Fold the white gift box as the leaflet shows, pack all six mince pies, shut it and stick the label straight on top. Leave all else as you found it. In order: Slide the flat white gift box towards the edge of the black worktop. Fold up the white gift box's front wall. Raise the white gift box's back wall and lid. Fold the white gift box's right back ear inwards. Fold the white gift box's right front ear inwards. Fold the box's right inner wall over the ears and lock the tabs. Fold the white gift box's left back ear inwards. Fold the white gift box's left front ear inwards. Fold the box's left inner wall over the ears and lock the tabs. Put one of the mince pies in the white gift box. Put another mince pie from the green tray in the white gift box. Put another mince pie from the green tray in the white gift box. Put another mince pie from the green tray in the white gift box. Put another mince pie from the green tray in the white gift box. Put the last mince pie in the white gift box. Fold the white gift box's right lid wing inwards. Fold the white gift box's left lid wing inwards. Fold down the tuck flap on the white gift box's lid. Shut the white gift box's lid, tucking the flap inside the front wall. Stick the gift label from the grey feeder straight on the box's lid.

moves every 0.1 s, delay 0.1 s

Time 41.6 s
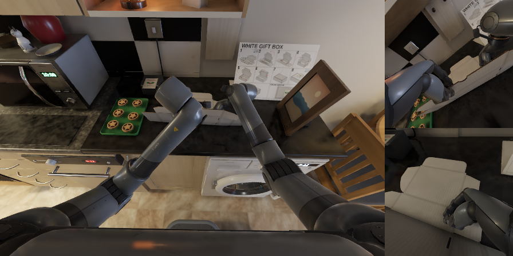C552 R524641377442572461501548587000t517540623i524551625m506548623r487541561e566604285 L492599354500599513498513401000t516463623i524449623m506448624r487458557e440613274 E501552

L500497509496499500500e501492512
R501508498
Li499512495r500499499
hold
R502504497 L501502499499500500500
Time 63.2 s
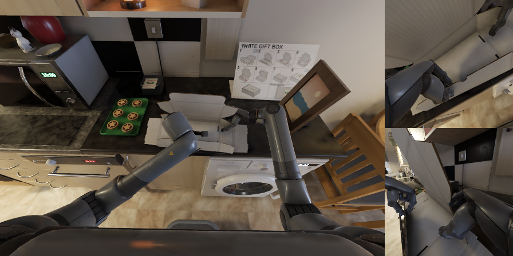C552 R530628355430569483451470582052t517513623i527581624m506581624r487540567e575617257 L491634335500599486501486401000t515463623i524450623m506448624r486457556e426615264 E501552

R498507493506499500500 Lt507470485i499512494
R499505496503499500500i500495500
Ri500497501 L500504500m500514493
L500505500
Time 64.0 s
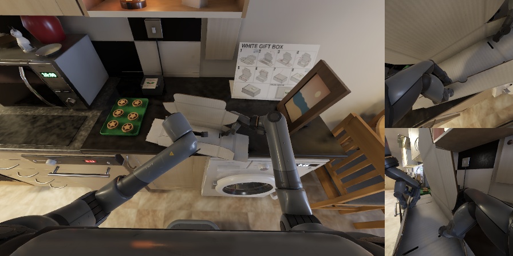C552 R530631351429570490450461578050t517513624i526579625m506581624r487540567e574619251 L491635335500599486501486401000t515462622i524450623m506446625r486457556e426616264 E501552

R499500501499500500500 Lt508471486m500515491
R500498501492502501500i500500499
R501496501485505502500
R501496501483507503500i500501500
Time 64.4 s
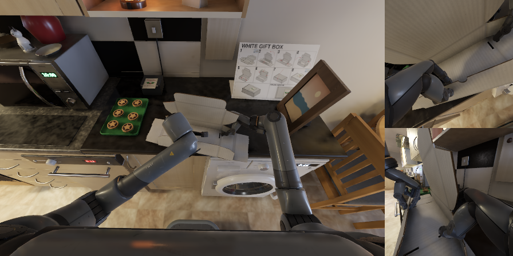C552 R530631351429569487451465580051t517513623i526579625m506581624r487540567e574618252 L491635335500599486501486401000t515461622i524450624m506446625r486457556e426616264 E501552

R501496502482507503500
R502495502482507503500
R502495503482507503500
R502495503482507502500i500498500 Lt509472487m500516491
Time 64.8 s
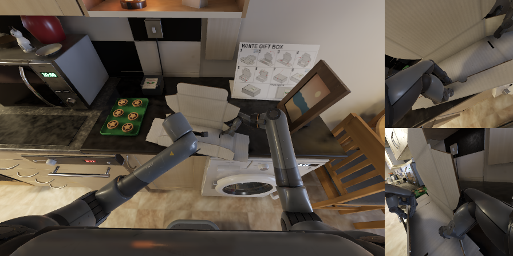C552 R531629352425562477461486591052t517513623i527582625m506581624r487540567e575618253 L491635335500599486501486401000t515461622i524450624m506446625r486457556e426616264 E501552

R502496503482506502500
R505496506483505505500i500497500
R508497510484504507500
R511498513484503509500
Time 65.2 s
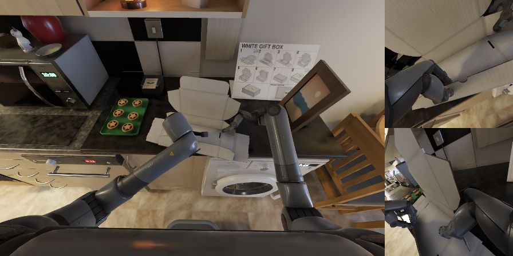C552 R532626353419550469470510595052t517513623i527582625m506581624r487540567e576617257 L491635335500599486501486401000t515461622i524450624m506446625r486457556e426616264 E501552

R513498515484502510500
R514499515485503510500
R515500514486505510500
R518503513487508508500
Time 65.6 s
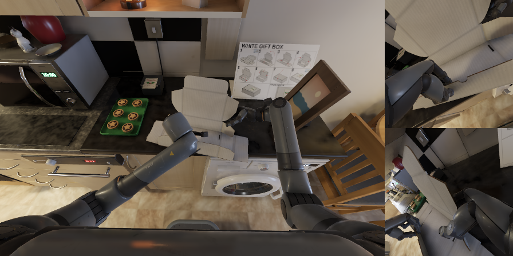C552 R537625358412530463471528591051t517513623i527581625m506581624r487540567e577613265 L491635335500599486501486401000t515461622i524450624m506446625r486457556e426616264 E501552

R521505512488512506500
R523505510490514504500 Li499512494m500517490
R525505507490514502500
R527503503491512499500i500500499e504503492 L500504499
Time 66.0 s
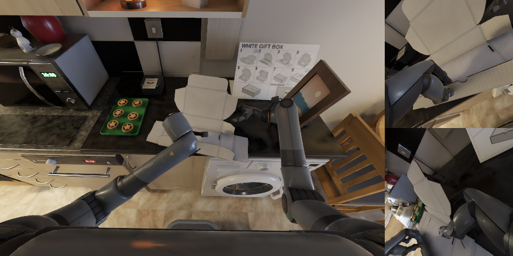C552 R546626364405514473482543589051t517513623i527580625m506581624r487540567e578612266 L491635335500599486501486401000t515461622i524450624m506446625r486457556e426616264 E501552

R529501500493510495500i500501500 L500502499
R525500502494508494500 L500500498
R517500507495506495500 L500497499
R504501514497503497500 L500496499500498500500
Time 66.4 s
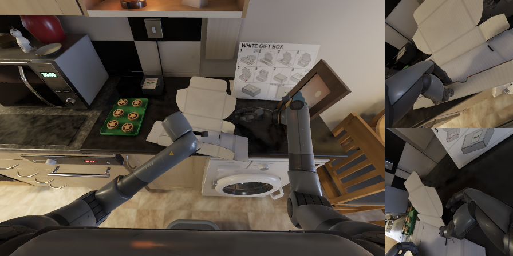C552 R557626365402517487498553585051t517513623i527581625m506581624r487540567e581612263 L491634335500599486501486401000t515461622i524450623m506446625r486457556e426616264 E501552

R495501520498500499500 L500496500500496500500
R491501522498499499500 L499498500500494500500
R490501523499499499500 L499499500500492500500
R491501522499499499500 L499500500500491500500
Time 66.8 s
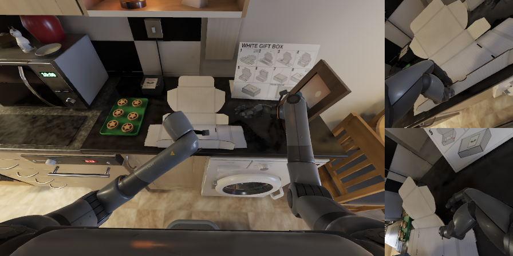C553 R557627373403519488501557582051t517513623i527581625m506581624r487540567e581609270 L491633334501599486506486401000t517462622i524449623m506448624r486457556e427616263 E501552

R492501521 L500500500500490500500
R493501518499500499500 L500500500500490500500
R494501513 L500501500500491500500
R497500507499500500500 L500503500
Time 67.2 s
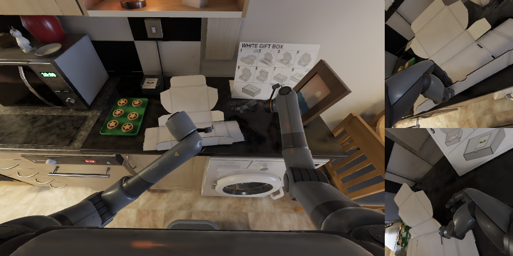C552 R553628382403520486500558581051t517513623i527581625m506581624r487540567e579603280 L491633334503599487520486403000t517462622i524449623m506448624r486457556e430617263 E501552

L500505499499498500500
hold
L499502500
hold
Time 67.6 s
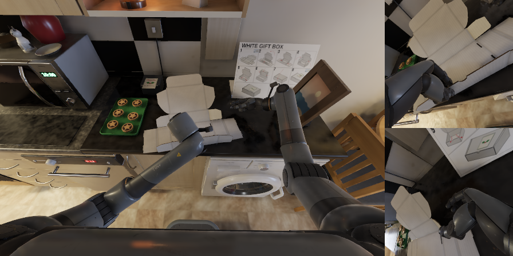C552 R552628384403520486500559581051t517513623i527581625m506581624r487540567e579602282 L491634334504599486525486404000t517462623i524449623m506448624r486457556e432617263 E501552

hold
L500502500500505501500
L500501500500510501500
L500501500500511500500
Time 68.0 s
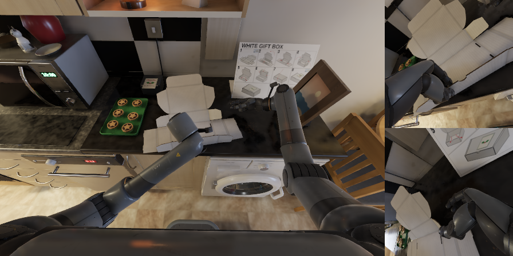C552 R552628384403520486500559581051t517513623i527581625m506581624r487540567e579602282 L491634335503599487520486403000t517462623i524449623m506448624r486457556e431617263 E501552

L500501500500512500500
L500500500499512500500m500513492
L500500500499512500500
L500501500500510500500e489496502
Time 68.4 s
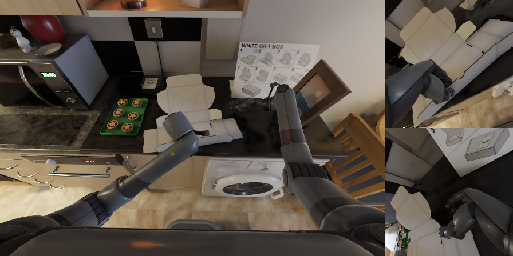C552 R552628384403520486500559581051t517513623i527581625m506581624r487540567e579602282 L491634334501599486503486401000t518462623i524448624m506450623r486457556e427616263 E501552

L500502500500507500500i499514494m500511494
L500503500
L500504500
hold
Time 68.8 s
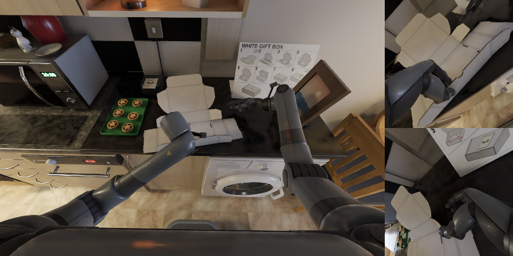C552 R553628384403520486500559581051t517513623i527581625m506581624r487540567e579602282 L491634335500599486495486401000t519462623i524447624m506451623r486457556e424615264 E501552

hold
L499502500499501500500
L499499500
L500497500500501501500
L500495500t503471486i499516493m500509494
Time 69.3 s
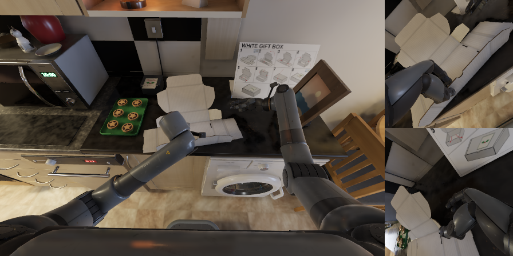C552 R552628384403520486500559581051t517513623i527581625m506581624r487540567e579602282 L491633334500599486494486401000t519462623i524447624m506451623r486457556e424615264 E501552

L500496500500501500500
hold
hold
hold
L500504499
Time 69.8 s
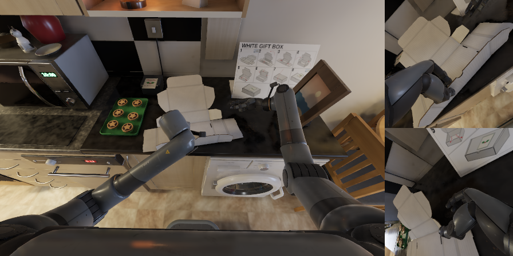C552 R552628384403520486500559581051t517513623i527581625m506581624r487540567e579602282 L491632335499599486493486401000t518462623i524447624m506451623r486457556e424615264 E501552

L500508499
L500506500
hold
hold
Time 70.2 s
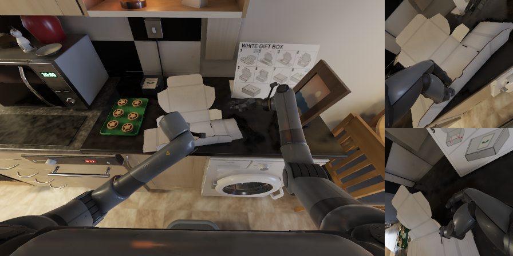C552 R552628384403520486500559581051t517513623i527581625m506581624r487540567e579602282 L491634335500599486493486401000t518462623i524447624m506451623r486457556e424615264 E501552

L500503500
L500506499499497500500
L500508498499493500500t502471486m500508495
L500510498499491501500
L500511498499491501500
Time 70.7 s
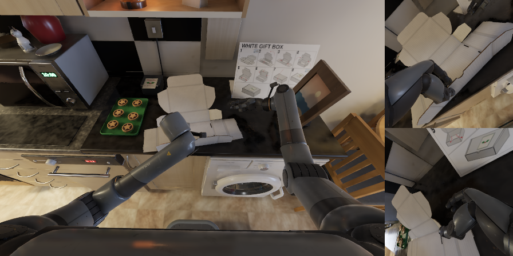C552 R553628384403520486500559581051t517513623i527581625m506581624r487540567e579602282 L491634335501599487498487401000t518462623i524448624m506451623r486457556e425615263 E501552

L500512498i499515493m500512493
hold
R499501502 L500513499
hold
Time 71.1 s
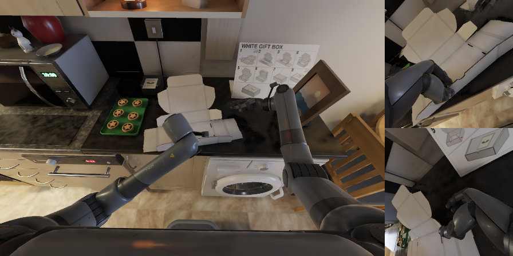C552 R552628384403520486500559581051t517513623i527581625m506581624r487540567e579602282 L491634335502599487506487401000t517463623i524449624m506450623r486457556e427616263 E501552

hold
hold
hold
R481503514499496500500
R461505526497492500500
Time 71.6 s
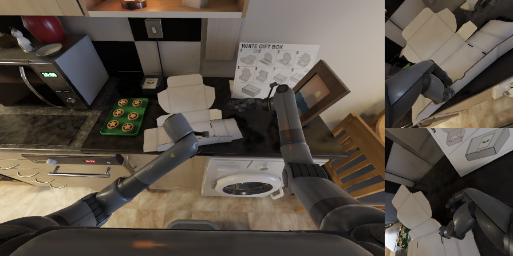C552 R552628384403520486500559581051t517513623i527581625m506581624r487540567e579602282 L491634335502599487506487401000t517463623i524449624m506451622r486457556e427616263 E501552

R454504526497492500500
R458504518498494500500
R463503507
R467501498
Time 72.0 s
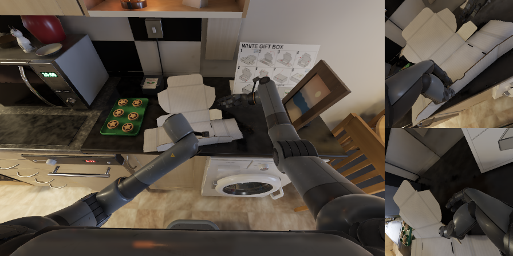C552 R535629392405519474491561578051t517513623i527581625m506581624r487540567e571590296 L492634335502599487506487401000t517463623i524449623m506451622r486457556e427616263 E501552

R470502494500500500500
R472501495502499501500
R483500494507496504500
R495499493512494507500
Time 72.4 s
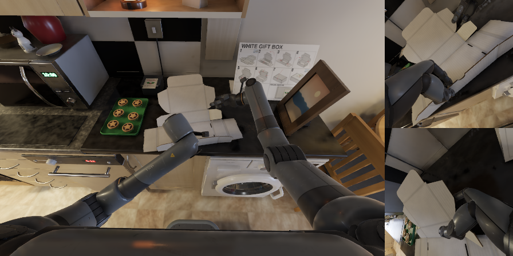C552 R521629390406519473489560579051t517513623i527581625m506581624r487540567e565596293 L492634335502599487506487401000t517463623i524449623m506451622r486457556e427616263 E501552

R501497493514493509500
R502497492515492509500
R502496492515491508500
R502496492514490506500
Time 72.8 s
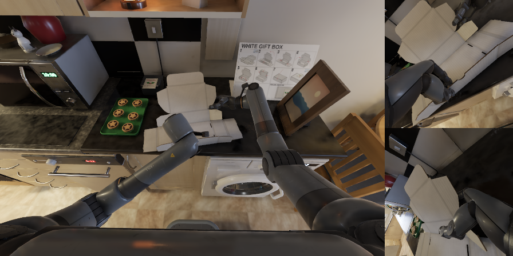C552 R520627386406514468477544587051t517513623i527581625m506581624r487540567e565598291 L491634335502599487506487401000t517463623i524449623m506451622r486457556e427616263 E501552

R504496492513488504500
R505495492513487503500
R505494491513487501500
R504495490512487499500
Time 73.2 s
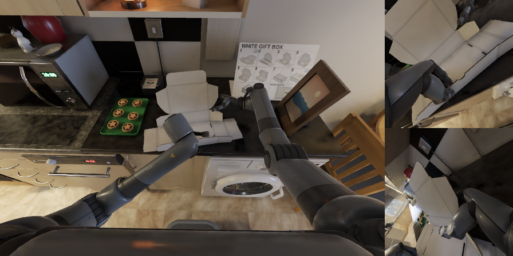C552 R521625380413515454457520588052t517513623i527582625m506581624r487540567e566593295 L492634335502599487506487401000t517463623i524449623m506451622r486457556e427616263 E501552

R504497489512490494500
R503498487512493490500
R502498485512494487500i500498499
R502497485513495487500
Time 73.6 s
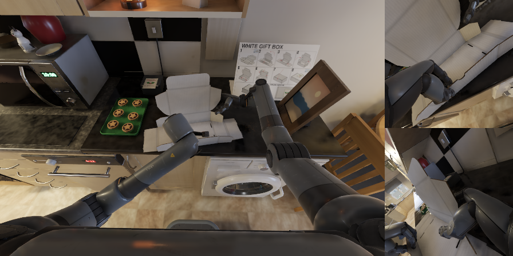C552 R523623375422532446445507583052t517513623i527582625m506581624r487540567e568595293 L492634335502599487506487401000t517463623i524449623m506451622r486457556e427616263 E501552

R502498485513495488500
R502501485513496490500i500497500
R502504486515497495500
R503508485517497500500
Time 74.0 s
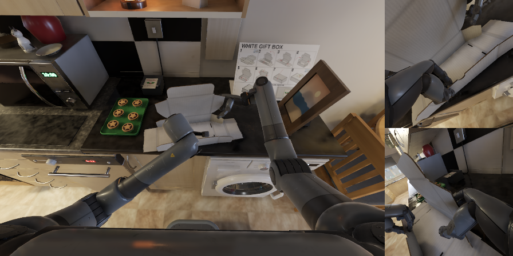C552 R525623368433556451441500580052t517513623i527582624m506581624r487540567e571603284 L492634335502599487506487401000t517463623i524449623m506451622r486457556e427616263 E501552

R503512484518497502500
R503515485517497502500i499495501
R503516486515498502500i499493501m500497500
R502518488513498502500m500495500
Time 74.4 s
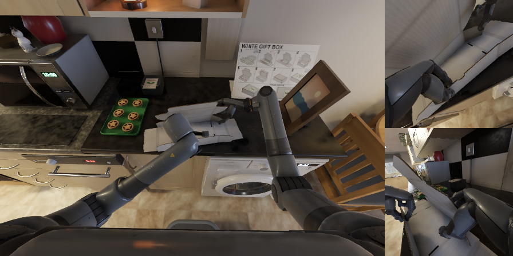C552 R526625362434567466439477575055t517513623i527585624m506585624r487540567e572610274 L492634335502599487506487401000t517463623i524449623m506451622r486457556e427616264 E501552

R501518489510498501500i499491500m500492500
R501519489507498500500i499489500m500490500 L501514499498500501500
R500518491504498500500i499486500m500487500 L501513499
R499517493i498483499m500485499
